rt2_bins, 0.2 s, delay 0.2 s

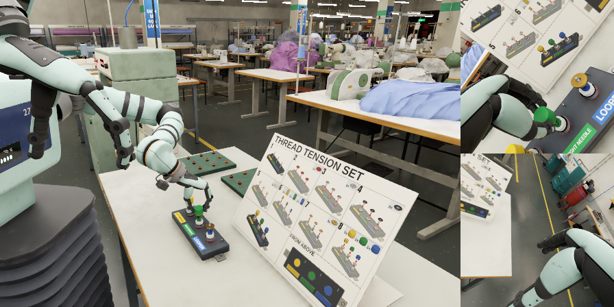R 467 -310 1224, 0 0 -100, 100 0 0, 81, tips 13 -10 103, 18 89 104, 3 90 105. L 461 142 882, 2 1 -100, -87 -49 -2, 22, tips 13 -22 105, 20 -56 106, 5 -56 106. Base. Camera 664 -575 1336, -14 92 -37, 99 15 -1

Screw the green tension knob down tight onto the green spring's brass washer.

0 128 129 128 128 128 128 0 128 128 128 128 128 128 128 128 128 128 128 128 128 128 45 247 128 126 127 128 129 128 128 129 127 128 128 128
